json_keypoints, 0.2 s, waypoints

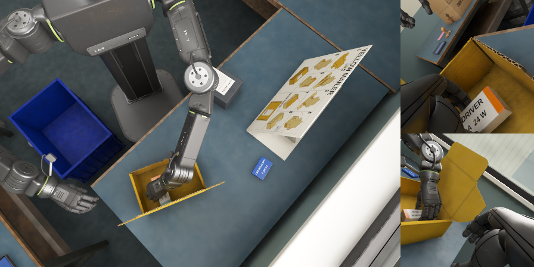R 529 -278 162, 15 29 -95, 81 51 29, 40, tips 12 13 105, 18 66 105, 3 66 106, -10 66 102, -23 67 92. L 587 -81 35, 10 -1 -100, 4 100 0, 37, tips 12 -9 105, 17 -58 105, 4 -59 105, -11 -59 102, -23 -53 92. Base. Camera 704 26 1045, -24 11 -96, 41 91 1
{"right": {"points": [511.1, -312.9, 275.6, 504.9, -293.8, 153.5, 553.8, -262.9, 170.8], "thumb": [12.2, 12.7, 104.7], "index": [18.0, 65.6, 105.1], "middle": [2.9, 65.6, 105.5], "ring": [-10.2, 65.7, 102.5], "little": [-22.8, 67.4, 91.5]}, "left": {"points": [575.2, -80.7, 154.6, 587.7, -53.1, 35.0, 585.5, -109.8, 35.2], "thumb": [12.2, -9.2, 104.6], "index": [17.3, -58.4, 105.5], "middle": [3.9, -58.7, 104.9], "ring": [-10.5, -59.0, 101.9], "little": [-22.9, -53.3, 91.7]}, "base": [0.0, 0.0, 0.000]}

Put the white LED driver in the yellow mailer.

{"right": {"points": [510.9, -313.1, 275.6, 504.7, -294.0, 153.5, 553.6, -263.1, 170.8], "thumb": [12.3, 12.0, 104.6], "ring": [-10.2, 65.8, 102.4], "little": [-22.9, 67.5, 91.5]}, "left": {"points": [574.9, -79.9, 143.8, 588.1, -59.1, 24.4, 586.6, -101.4, 24.4], "thumb": [12.4, -29.4, 101.5], "index": [17.5, -46.5, 102.3], "middle": [4.1, -51.9, 102.5], "ring": [-10.3, -57.1, 101.6], "little": [-23.0, -53.3, 91.7]}}
